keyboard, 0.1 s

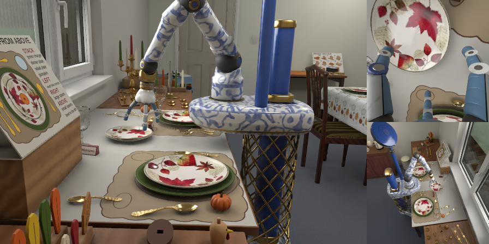R -172 369 1405, -12 99 3, 95 12 -30, 142, tips 0 -82 147, 71 41 146, -71 41 147. Base. Camera 457, 0 25 97, 100 -2 0

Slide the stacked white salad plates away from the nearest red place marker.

> a1 f2 w9 q1
